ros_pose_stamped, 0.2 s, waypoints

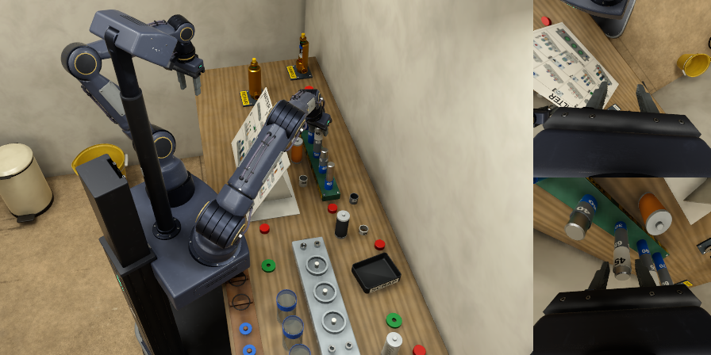R 647 68 165, 38 14 -91, -34 94 0, 46. L 261 299 393, 0 0 -100, -36 93 0, 52. Base. Camera -315 -980 1416, 39 56 -73, 81 -58 -2
right_pose: {position: {x: 0.6474, y: 0.0677, z: 0.1649}, orientation: {x: -0.169, y: 0.964, z: 0.035, w: 0.205}}
right_gripper: {position: 0.0461}
left_pose: {position: {x: 0.2609, y: 0.2986, z: 0.3933}, orientation: {x: -0.184, y: 0.983, z: -0.002, w: 0.002}}
left_gripper: {position: 0.0523}
base: {forward: 0.0000, left: 0.0000, turn_left: 0.000}

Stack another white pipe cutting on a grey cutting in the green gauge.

right_pose: {position: {x: 0.6474, y: 0.0680, z: 0.1655}, orientation: {x: -0.169, y: 0.964, z: 0.035, w: 0.205}}
right_gripper: {position: 0.0517}
left_pose: {position: {x: 0.2610, y: 0.2985, z: 0.3932}, orientation: {x: -0.184, y: 0.983, z: -0.002, w: 0.002}}
base: {forward: 0.0001, left: 0.0002, turn_left: 0.000}
